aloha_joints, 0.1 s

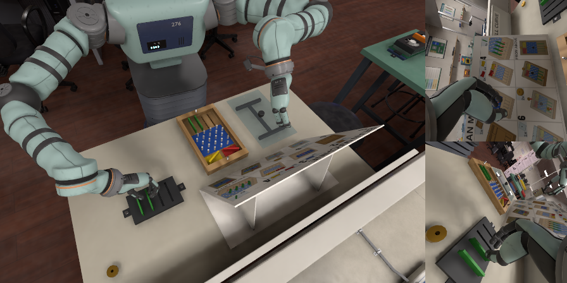R joints 77 61 -57 77 137 -78 -55, 611 -202 59, 21 4 -98, -14 99 1, 12, tips 13 27 104, 18 52 105, 4 52 105. L joints 98 67 -60 110 91 -100 58, 601 194 225, 22 41 -88, -88 48 0, 14, tips 12 -26 105, 18 -52 105, 4 -52 105. Torso joints 148. Base. Camera 868 -126 653, -51 23 -83, 35 93 4
[1.702, 1.165, -1.044, 1.913, 1.582, -1.744, 1.004, 0.17, 0.012, -0.026, 0.105, 0.018, -0.052, 0.105, 0.004, -0.052, 0.105, 1.349, 1.061, -0.998, 1.348, 2.386, -1.363, -0.963, 0.15, 0.013, 0.027, 0.104, 0.018, 0.052, 0.105, 0.004, 0.052, 0.105, 0.148, 0.000, 0.000, 0.000]

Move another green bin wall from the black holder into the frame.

[1.702, 1.165, -1.044, 1.913, 1.581, -1.744, 1.004, 0.16, 0.012, -0.026, 0.105, 0.018, -0.052, 0.105, 0.004, -0.052, 0.105, 1.325, 1.044, -0.997, 1.336, 2.361, -1.342, -0.986, 0.15, 0.013, 0.027, 0.104, 0.018, 0.051, 0.105, 0.004, 0.052, 0.105, 0.148, 0.000, 0.000, 0.000]
